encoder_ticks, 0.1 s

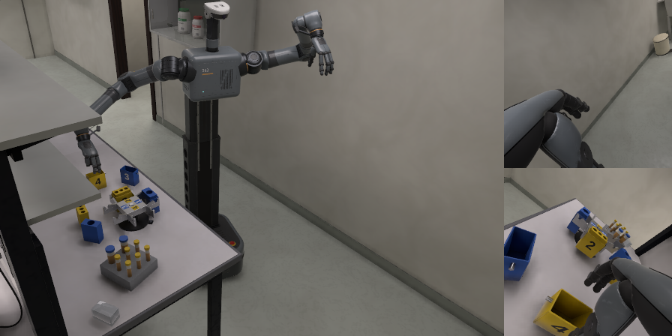R joints -54 41 42 91 101 -57 -72, 129 -660 126, 2 -5 -100, 99 17 1, 72, tips 17 3 123, 28 91 125, 6 91 125, -13 40 67. L joints 54 93 -9 114 93 -96 39, 505 337 659, 0 0 -100, -100 0 0, 96, tips 17 13 122, 29 -106 123, 6 -107 125, -18 -107 121. Torso joints 916. Base. Camera 1995 -778 1238, -75 41 -53, 44 89 6
1438,2516,2526,3082,3196,1398,1233,72,17,3,123,28,91,125,6,91,125,-13,40,67,2662,3104,1948,3345,3101,956,2487,96,17,13,122,29,-106,123,6,-107,125,-18,-107,121,916,0,0,2048

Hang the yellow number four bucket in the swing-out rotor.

1466,2542,2525,3028,3227,1333,1182,72,17,2,124,28,91,125,6,91,125,-13,40,67,2659,3106,1951,3346,3102,957,2486,96,17,13,122,29,-106,123,6,-107,125,-18,-107,121,916,0,0,2048
